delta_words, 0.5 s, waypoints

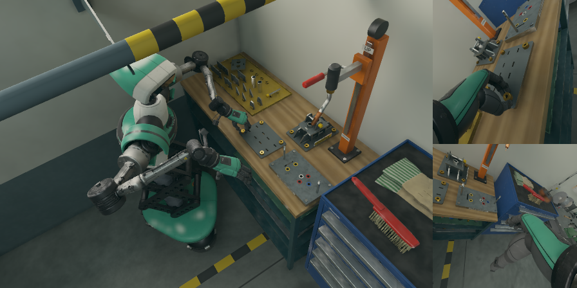R -77 939 631, 0 100 0, 100 0 -1, 96, tips 15 -12 123, 21 106 124, 4 106 125, -13 107 122, -28 104 102. L -32 1185 1085, 12 99 7, -95 10 29, 14, tips 15 -30 124, 24 -59 125, 6 -58 125, -10 -43 56, -22 -42 51. Base. Camera 1217, -11 76 64, 99 15 0

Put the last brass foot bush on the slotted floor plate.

R right 0 L right 1 down 5 tipnear 3 tipleft 4 close 14t501486496i499506498m500507497r500500500l501501501 B500500500
